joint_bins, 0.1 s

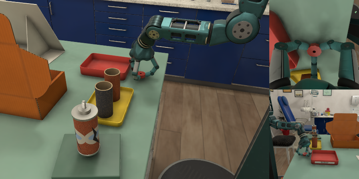R joints -17 -4 91 -25 -56 -139, 410 60 850, 0 0 -100, -96 28 0, 34, tips 0 -25 136, 22 13 136, -21 12 136. Torso joints 834. Base. Camera -33 720 1320, 48 -67 -56, -80 -60 4

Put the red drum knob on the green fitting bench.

128 128 126 128 130 129 33 128 128 128 128 128 128 128 128 128 128 128 128 128
